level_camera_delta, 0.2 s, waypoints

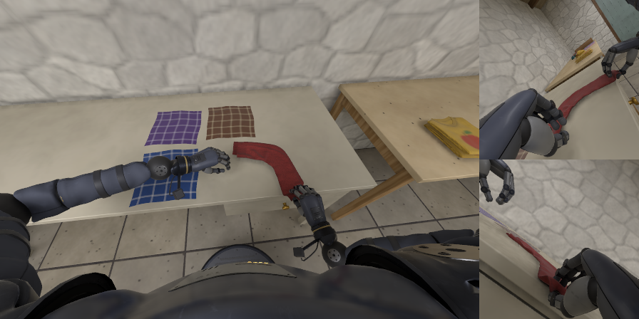R 209 585 244, -19 66 73, -17 -75 64, 12, tips 16 32 124, 21 60 125, 4 60 125, -13 60 122, -28 62 110. L -58 516 320, 48 85 22, -77 53 -36, 8, tips 15 -35 124, 21 -58 125, 4 -58 125, -12 -59 122, -28 -61 109. Base. Head -5 55. Camera 1394, 0 82 57, 100 0 0

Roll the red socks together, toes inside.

R500500500500500500488t503527488i499484494m500491496r500495500l500495500 L500500500t500500500m500500500l500500500 B500500500
